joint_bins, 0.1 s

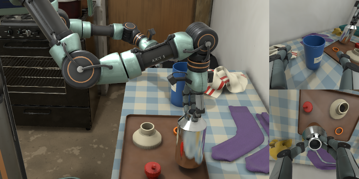R joints 22 31 84 29 -107 -87, 515 -437 211, 0 -1 -100, 10 99 -1, 28, tips 0 -22 145, 12 22 146, -12 24 146. L joints 13 -4 69 70 -55 2, 605 12 176, 51 -81 -29, -84 -54 0, 124, tips 0 72 145, 12 -70 147, -12 -70 147. Torso joints 892. Base. Camera 135 -1144 741, 23 83 -50, 96 -27 0

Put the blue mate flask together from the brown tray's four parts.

138 116 122 116 123 117 28 128 129 127 128 127 128 128 127 128 128 128 128 128 128 128 251 128 128 128 128 128 128 128 128 128 128 128 128 128
